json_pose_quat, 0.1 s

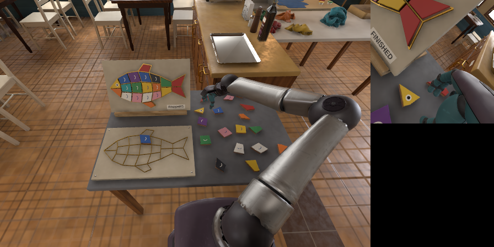R 654 -7 67, 0 0 -100, 94 34 0, 47, tips 15 16 124, 24 77 126, 6 77 125, -10 40 66, -21 39 59. Base. Head -3 52. Camera 18 149 705, 62 -3 -79, -5 -100 0
{"arm": {"position": [0.654, -0.007, 0.067], "rotation": [0.001, -0.573, -0.819, 0.002], "gripper": 0.047, "thumb": [0.015, 0.016, 0.124], "index": [0.024, 0.077, 0.126], "middle": [0.006, 0.077, 0.125], "ring": [-0.010, 0.040, 0.066], "little": [-0.021, 0.039, 0.059]}, "base": [0.000, 0.000, 0.000], "head": [-0.049, 0.903]}

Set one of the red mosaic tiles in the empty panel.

{"arm": {"position": [0.726, -0.018, 0.057], "rotation": [-0.002, -0.657, -0.754, 0.000], "middle": [0.007, 0.077, 0.125], "little": [-0.021, 0.039, 0.060]}, "head": [-0.052, 0.902]}
